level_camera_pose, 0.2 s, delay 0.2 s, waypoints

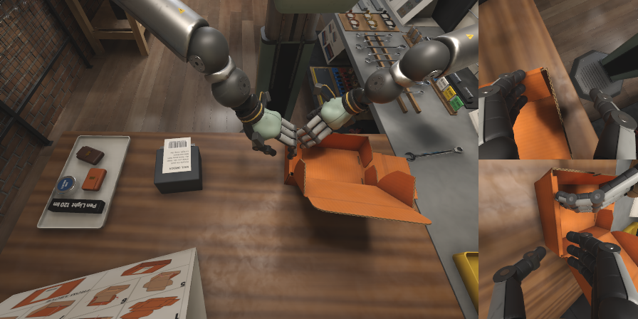R 122 495 332, 57 82 -8, 81 -58 -12, 32, tips 0 -28 144, 23 21 146, 0 21 146, -23 21 146. L 214 538 442, -51 84 17, 46 10 88, 102, tips 0 60 145, 23 -58 147, 0 -59 146, -23 -58 147. Base. Camera 612, 1 86 52, 100 -2 0
R530624333557582492581442488032t500500500i500500500m500500500r500500500 L554634361449584517546510588102t500500500i500500500m500500500r500500500 B500500500

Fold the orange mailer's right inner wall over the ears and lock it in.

R537624332544590493589456488017t500508498i500497499m500498499r500498499 L555637361453586519545504589103i500518502m500499501 B500501500
